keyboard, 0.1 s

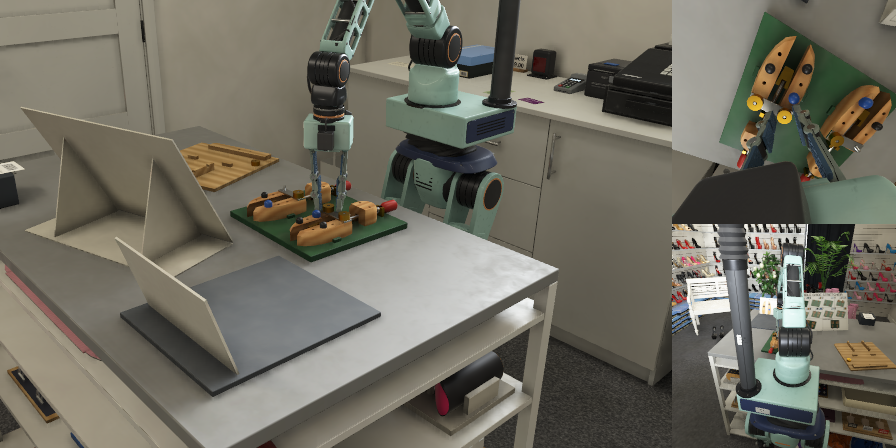R -11 565 1412, 0 100 0, -99 0 14, 32. Base. Camera 638, 0 40 92, 100 -1 0

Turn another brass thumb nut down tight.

-
